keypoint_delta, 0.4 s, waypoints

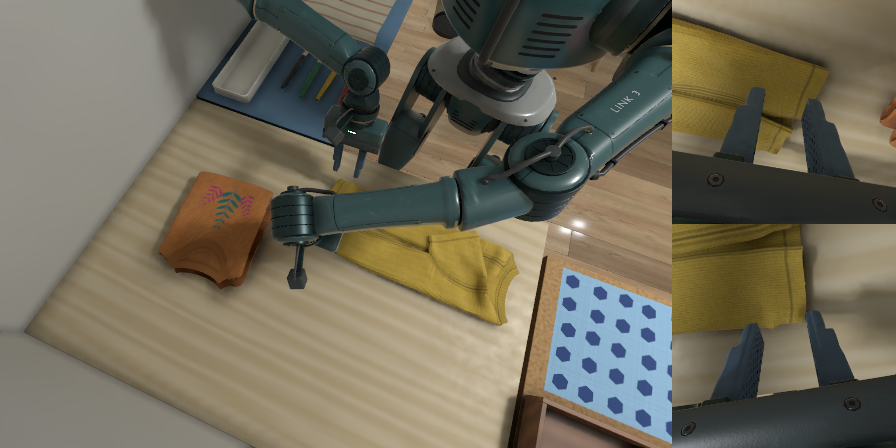R 32 610 377, -11 96 -27, -94 -1 35, 34. L -25 610 231, 11 96 27, -93 0 38, 30. Base. Camera 684, 1 93 38, 100 -1 0

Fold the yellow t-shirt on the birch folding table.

R505524493500500498502501502 L487525511499499499499499499 B500500500
